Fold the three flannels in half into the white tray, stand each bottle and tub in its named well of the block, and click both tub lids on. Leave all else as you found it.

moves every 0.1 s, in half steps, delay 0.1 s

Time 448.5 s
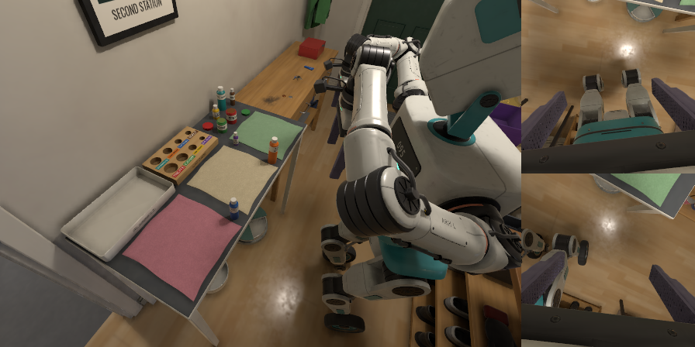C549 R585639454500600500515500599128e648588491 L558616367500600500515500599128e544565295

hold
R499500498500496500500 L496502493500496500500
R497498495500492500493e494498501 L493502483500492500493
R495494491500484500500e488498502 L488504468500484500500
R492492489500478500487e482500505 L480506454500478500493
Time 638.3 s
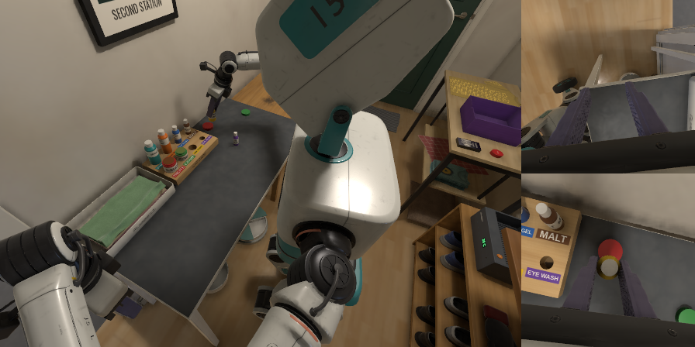C549 R452658473465593513535500594032e550595476 L437640279500600500411500545052e482593222

R487500431500492500500
R482500434498492501500e470488493
R475500434498490501500e465484491
R473502435500492500500
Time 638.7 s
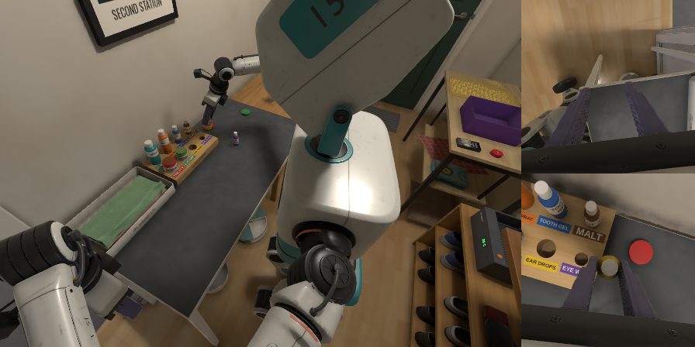C549 R448658458464593511529500596032e543593474 L437640279500600500411500545052e482593222

R472504436500492500500
R470504436500490500500
R468504439498492501500
R468506443498496501500
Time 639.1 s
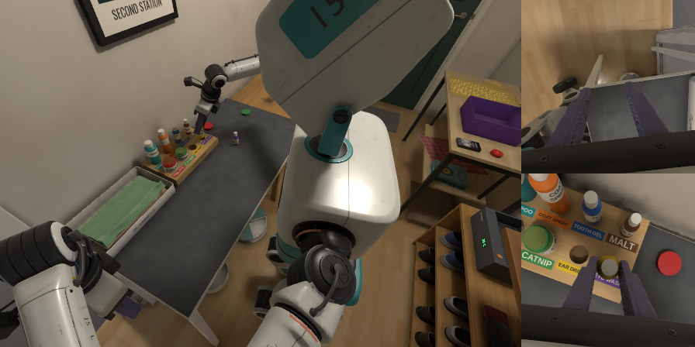C549 R442659444463593509522500598032e532591471 L437640279500600500411500545052e482593222

R470512451500498500500
R481518469
R494520487
R502512499
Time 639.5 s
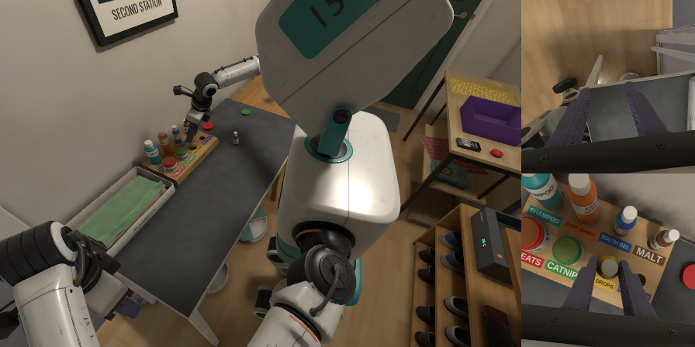C549 R436662435464593508521500598032e525592468 L437640279500600500411500545052e482593222

hold
R500500500
hold
hold
R500502500
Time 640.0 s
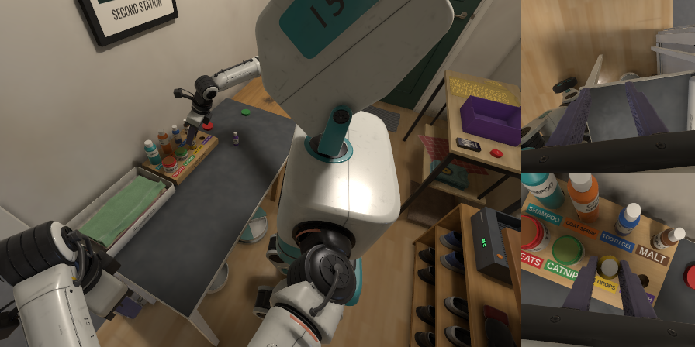C549 R437663435463593508521500598032e526592468 L437640279500600500411500545052e482593222

R498504501
R498506501e500496500
R500508500e500498500
R502510499
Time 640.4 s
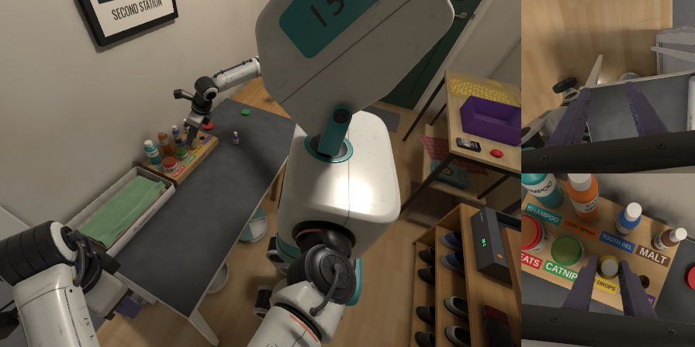C549 R436665435463593508521500598032e525592468 L437640279500600500411500545052e482593222

R500512500
R500512500
R500512500
R500512500
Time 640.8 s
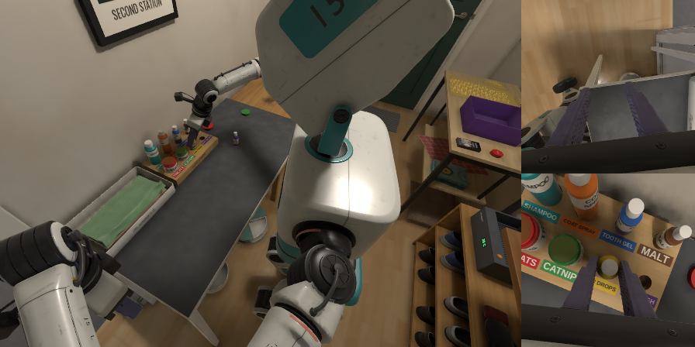C549 R436667435463593508521500598032e525593468 L437640279500600500411500545052e482593222

R500510500
R500510500
R500510500
R500508500
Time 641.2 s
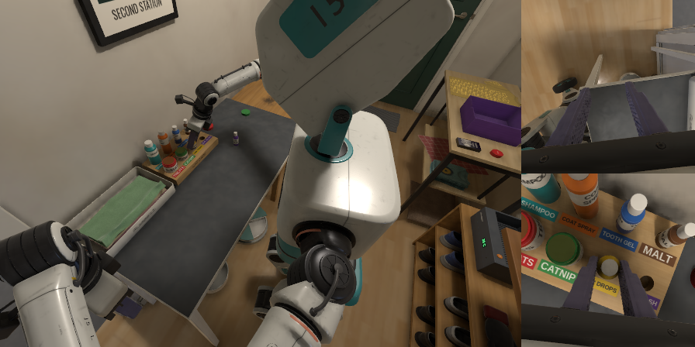C549 R436670435463593508521500598032e525594468 L437640279500600500411500545052e482593222

R500504500
R500502500
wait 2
R500500500500500500512
hold
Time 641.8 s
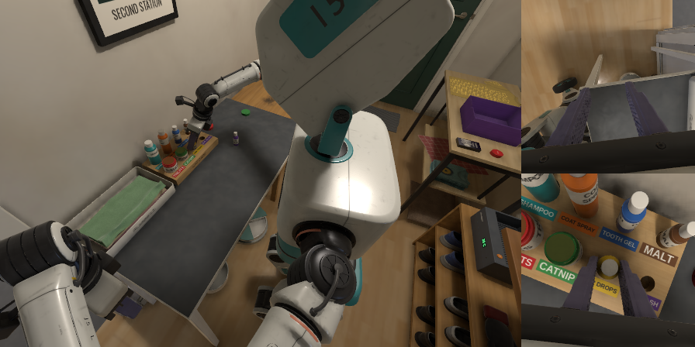C549 R436670435463593508521500598032e525595468 L437640279500600500411500545052e482593222

hold
hold
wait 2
R504488499
R508472497
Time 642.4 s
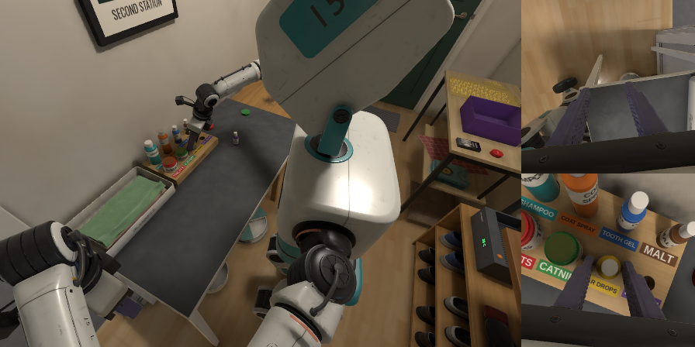C549 R436670435463593508521500598044e525595468 L437640279500600500411500545052e482593222

R513458495
R522452497e519478506
R538456500e531478510
R551464501
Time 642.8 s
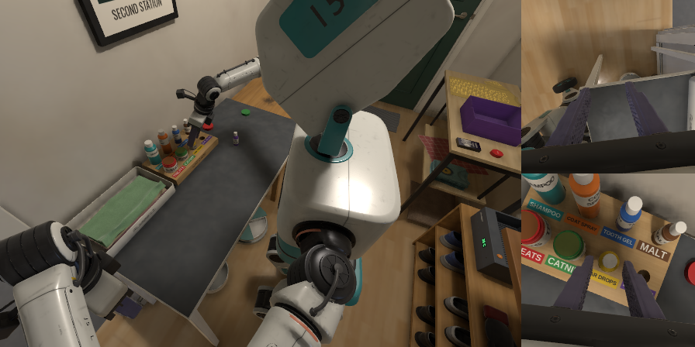C549 R440661435463592508521500598044e530590470 L437640279500600500411500545052e482593222

R561476505
R565484510
R567494517
R567500522
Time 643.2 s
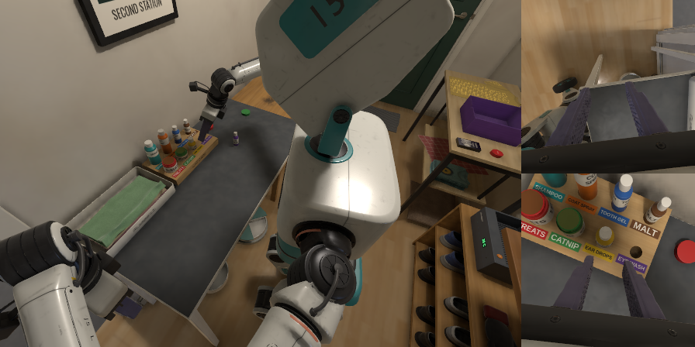C549 R454656436463592508521500598044e543592474 L437640279500600501411500545052e482593222

R566502526
R565502530499500498497
R565502535
R561502536
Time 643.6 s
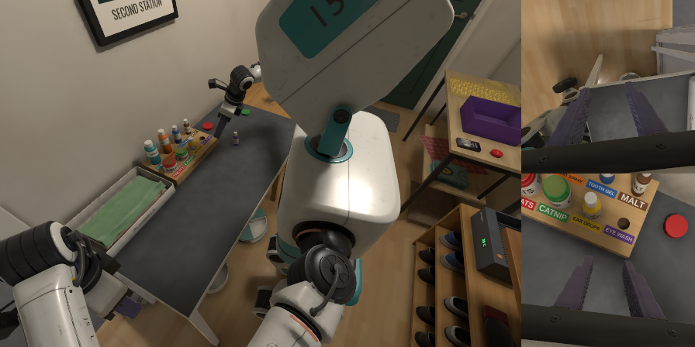C549 R469656442463593507521500598044e560597477 L437640279500600501411500545052e482593222

R557506537
R552514535
R541530528
R526546521
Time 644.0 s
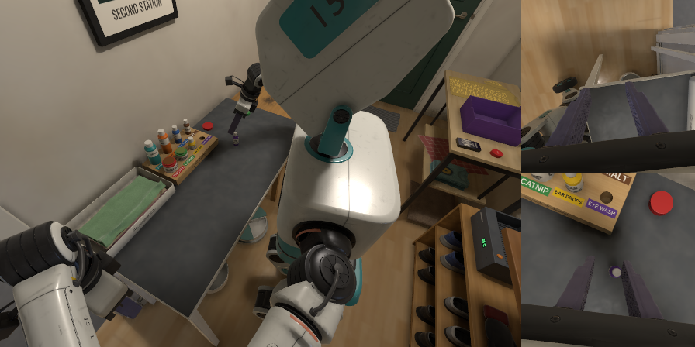C549 R481658450463593507521501598041e576603475 L437640279500600501411500545052e482593222

R508556512
R496556506
R488546502
R488534502
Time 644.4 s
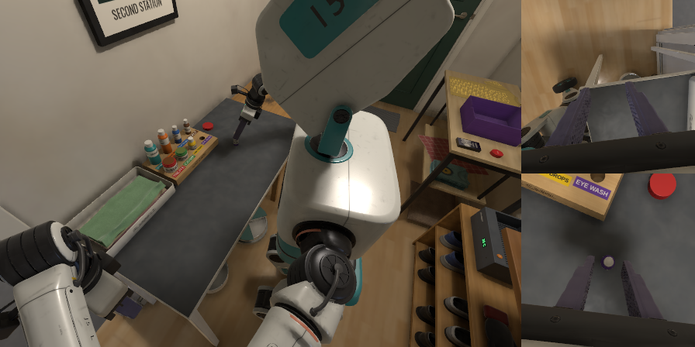C549 R483669452463593507521500598041e577604475 L437640279500600500411500545052e482593222

R494518500
hold
R500500500
hold
R500500500500500500460
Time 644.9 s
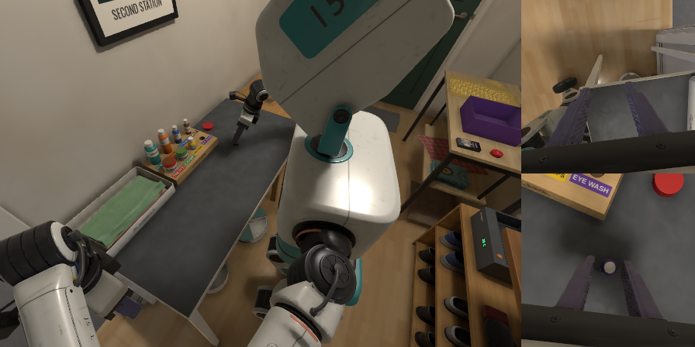C549 R481673452463593508521500598041e575604475 L437640279500600500411500545052e482593222

hold
hold
hold
hold
hold
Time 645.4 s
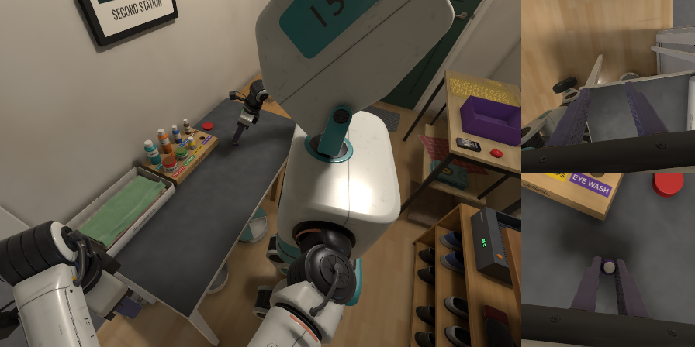C549 R481673452463593508521500598021e575604475 L437640279500600500411500545052e482593222

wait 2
R500488500
R500474500
R496458499500502500500
R487450498
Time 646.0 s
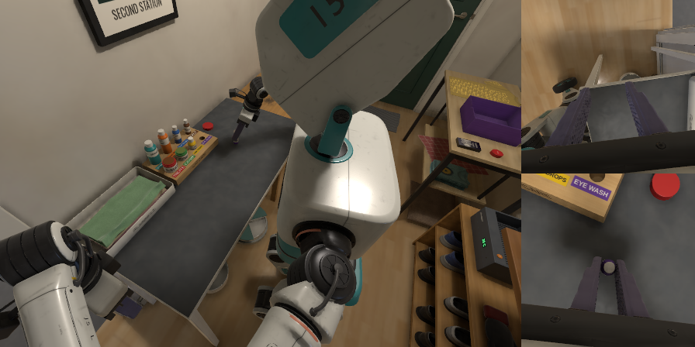C549 R481668452463593508521500598021e575603475 L437640279500600500411500545052e482593222

R470452498500504500500
R453460499500508500500
R444476496500510500500e436472503
R437488494501510502500e430468501
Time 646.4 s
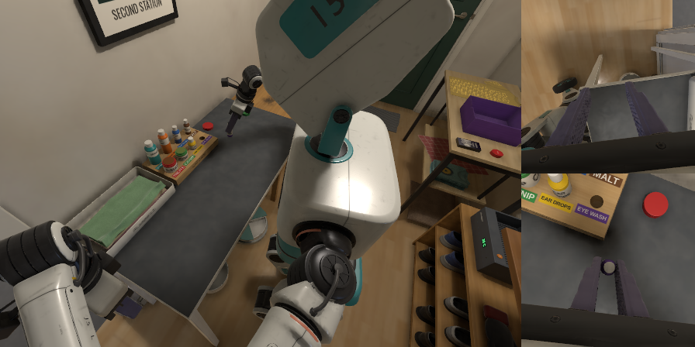C549 R472660452464593509526500596021e564599477 L437640279500600500411500545052e482593222

R430492494501508502500
R430496492500508500500
R428498495500508500500
R429502497501508502500
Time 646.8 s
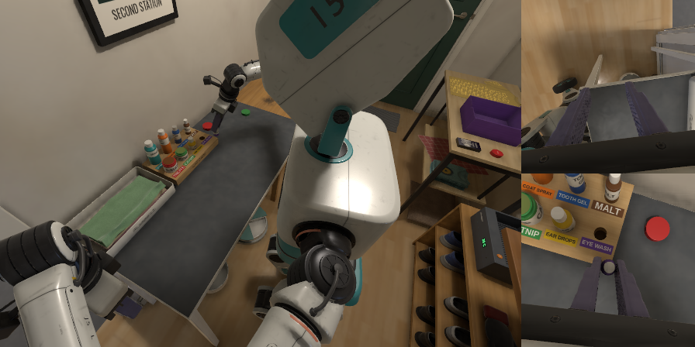C549 R456659450465593512533500595021e547593475 L437640279500600500411500545052e482593222

R434508499501508502500
R443516501501506502500
R465520502501504502500
R490520501
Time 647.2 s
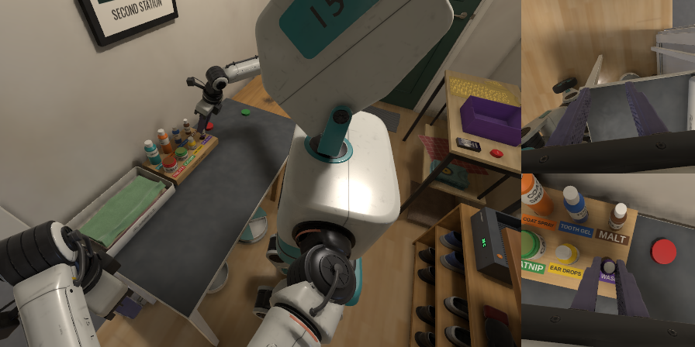C549 R445661450465593514537500593021e537592473 L437640279500600500411500545052e482593222

R500512500
hold
hold
R502502499
R502504499
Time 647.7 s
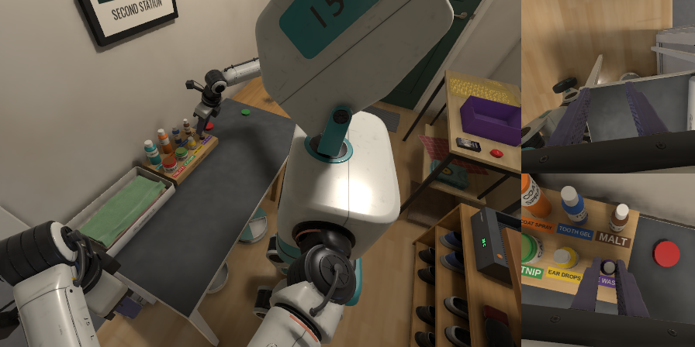C549 R444663450465593514537500593021e536593472 L437640279500600500411500545052e482593222

R500508500
R500510500
R500510500
R500512500
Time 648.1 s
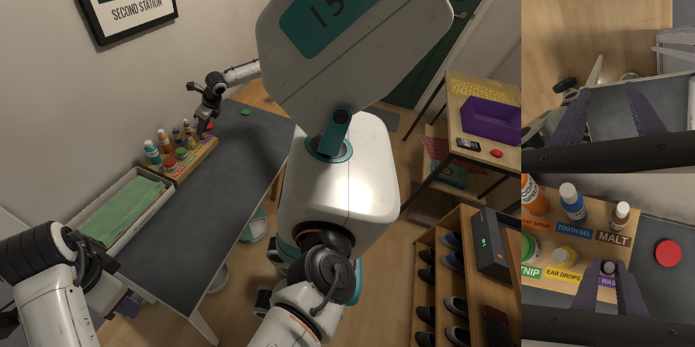C549 R444665451465593514537500593021e536594472 L437640279500600500411500545052e482593222

R500512500
R500512500
R500510500
R500510500
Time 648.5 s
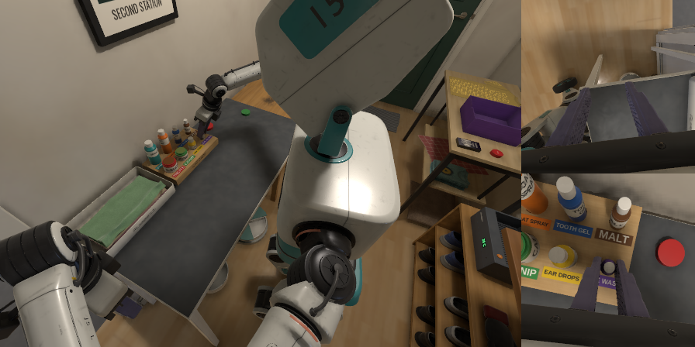C549 R444668451465593514537500593021e535594472 L437640279500600500411500545052e482593222

R500510500e497496499
R500510500
R500508500
hold
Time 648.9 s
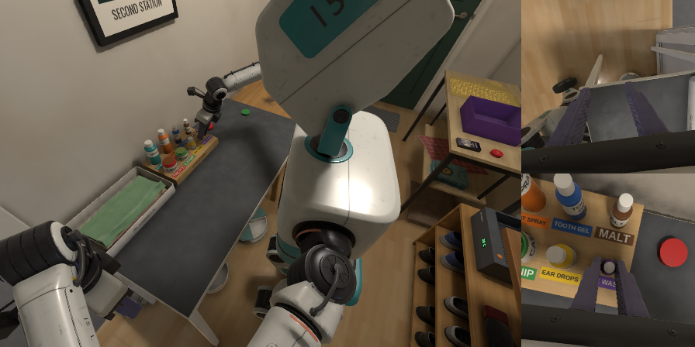C549 R444670451465593514537500593021e535594472 L437640279500600500411500545052e482593222

R500502500
hold
hold
R500502500500500500512
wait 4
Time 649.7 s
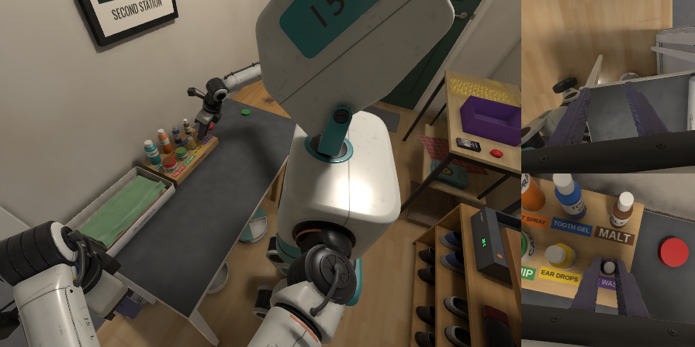C549 R444671451465593514537500593031e535595472 L437640279500600500411500545052e482593222

hold
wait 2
R504486499
R505472496
R508458493
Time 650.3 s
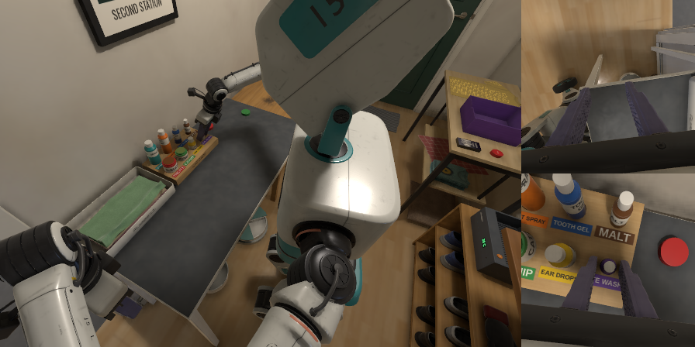C549 R445669450465593514537500593033e536594472 L437640279500600500411500545052e482593222

R511452496499500498505
R513458502499502496500
R516468509497504492515
R522478533496504489500
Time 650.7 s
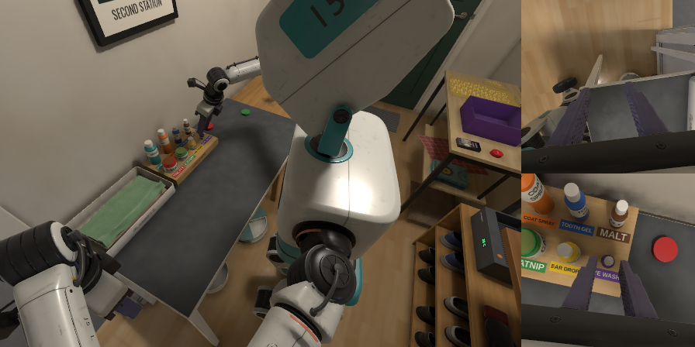C549 R447660450467593514538500592037e538592473 L437640279500600500411500545052e482593222

R525486553493506486508
R521494562492506484500e511494502
R515500562495504485504
R504506562495504487500
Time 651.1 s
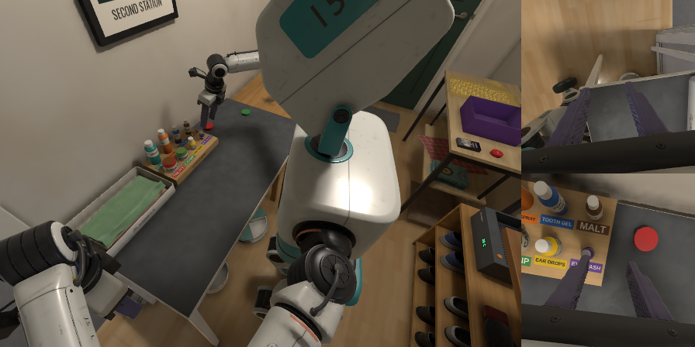C549 R452657460476597510541501591056e540591473 L437640279500600500411500545052e482593222

R494516563496504489504
R485524562497504491500
R482530557496502489504
R480534545496502489500
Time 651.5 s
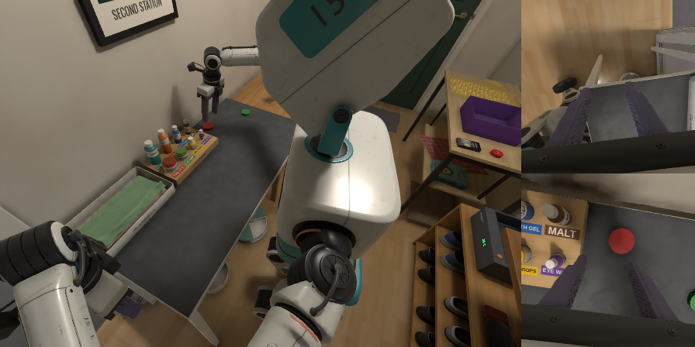C549 R451661475486599506544500590068e534593472 L437640279500600500411500545052e482593222

R481538532497504491500
R483544518
R484550510500500500500
R489552504e483512493
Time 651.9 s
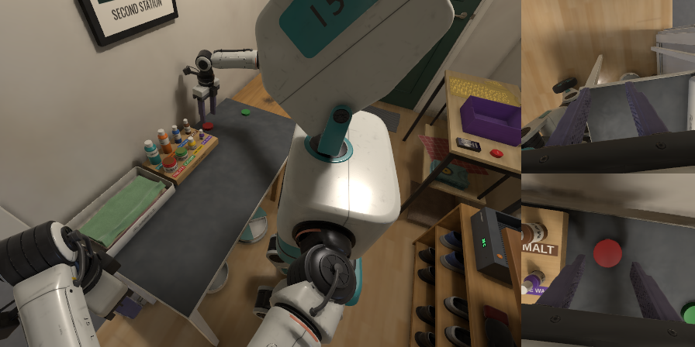C549 R447670481492600504545500589068e526596469 L437640279500600500411500545052e482593222

R494550500
R498538501
R500528500
R500514500
